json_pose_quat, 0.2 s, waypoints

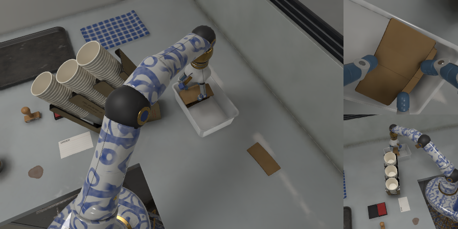R 644 -86 126, 3 4 -100, 74 67 5, 58, tips 0 -41 146, 28 21 145, -29 21 145. Base. Camera 114 -208 831, 48 20 -86, 35 -94 -3
{"arm": {"position": [0.644, -0.086, 0.126], "rotation": [0.007, 0.407, 0.913, 0.024], "gripper": 0.058, "thumb": [0.000, -0.041, 0.146], "index": [0.028, 0.021, 0.145], "middle": [-0.029, 0.021, 0.145]}, "base": [0.000, 0.000, 0.000]}

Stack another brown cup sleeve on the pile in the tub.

{"arm": {"position": [0.656, -0.069, 0.125], "rotation": [0.010, 0.366, 0.930, 0.028], "gripper": 0.044, "thumb": [0.000, -0.031, 0.144], "index": [0.025, 0.014, 0.143], "middle": [-0.024, 0.014, 0.144]}}
